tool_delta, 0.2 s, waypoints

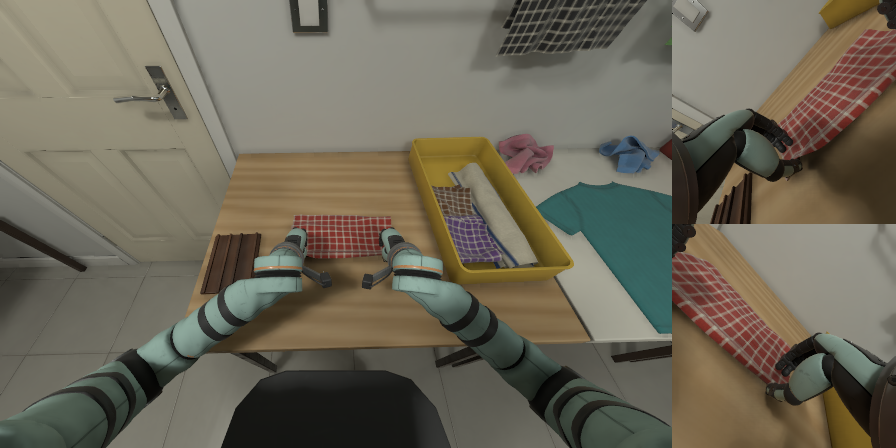R 119 523 306, 0 97 24, -2 -24 97, 21, tips 13 22 104, 17 56 105, 4 56 105. L -83 522 305, 0 97 23, 1 23 -97, 21, tips 13 -22 104, 18 -56 105, 4 -56 105. Base. Head 0 46. Camera 551, 0 80 59, 100 0 0

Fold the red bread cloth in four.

R500495500506500500510t500493500i500507500m500507500 L500505500495500500510t500507500i500493500m500493500 B500500500
